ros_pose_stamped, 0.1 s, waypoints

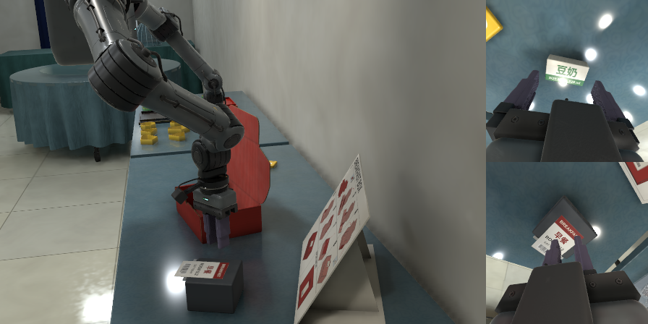R 261 -330 931, 1 1 -100, 64 -77 0, 26. L 309 637 858, 0 0 -100, -90 -44 0, 94. Base. Camera 222 -1498 1479, 9 95 -30, 99 -10 -4
right_pose: {position: {x: 0.2614, y: -0.3295, z: 0.9306}, orientation: {x: -0.940, y: -0.340, z: -0.008, w: 0.001}}
right_gripper: {position: 0.0262}
left_pose: {position: {x: 0.3094, y: 0.6369, z: 0.8582}, orientation: {x: 0.848, y: -0.529, z: -0.001, w: 0.002}}
left_gripper: {position: 0.0940}
base: {forward: 0.0000, left: 0.0000, turn_left: 0.000}

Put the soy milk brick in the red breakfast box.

right_pose: {position: {x: 0.2613, y: -0.3301, z: 0.9308}, orientation: {x: -0.942, y: -0.335, z: -0.009, w: 0.001}}
left_pose: {position: {x: 0.3090, y: 0.6361, z: 0.8240}, orientation: {x: 0.855, y: -0.519, z: -0.001, w: 0.001}}
base: {forward: 0.0003, left: -0.0001, turn_left: -0.001}
